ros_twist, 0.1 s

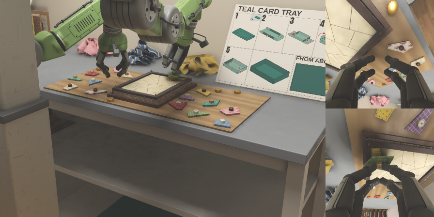R 591 -20 81, -7 34 -94, -98 -19 0, 10, tips 18 -14 147, 18 13 147, -18 7 146, -18 -7 146. L 454 126 76, 24 24 -94, -71 70 -1, 21, tips 18 19 147, 18 -19 146, -18 -18 146, -18 19 147. Base. Camera -604 -762 476, 78 51 -37, 55 -84 0

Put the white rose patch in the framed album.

right_twist: {linear: {x: -0.021, y: 0.094, z: -0.006}, angular: {x: -0.01, y: 0.02, z: 1.18}}
right_gripper: {position: 0.000}
right_thumb: {thumb_x: 0.000, thumb_y: 0.000, thumb_z: 0.000}
right_index: {index_x: 0.000, index_y: 0.000, index_z: 0.000}
right_middle: {middle_x: 0.000, middle_y: 0.000, middle_z: 0.000}
right_ring: {ring_x: 0.000, ring_y: 0.000, ring_z: 0.000}
left_twist: {linear: {x: -0.115, y: 0.111, z: 0.003}, angular: {x: -0.03, y: -0.04, z: 1.18}}
left_gripper: {position: 0.021}
left_thumb: {thumb_x: 0.000, thumb_y: 0.000, thumb_z: 0.000}
left_index: {index_x: 0.000, index_y: 0.000, index_z: 0.000}
left_middle: {middle_x: 0.000, middle_y: 0.000, middle_z: 0.000}
left_ring: {ring_x: 0.000, ring_y: 0.000, ring_z: 0.000}
cmd_vel: {linear: {x: 0.000, y: 0.000}, angular: {z: 0.00}}
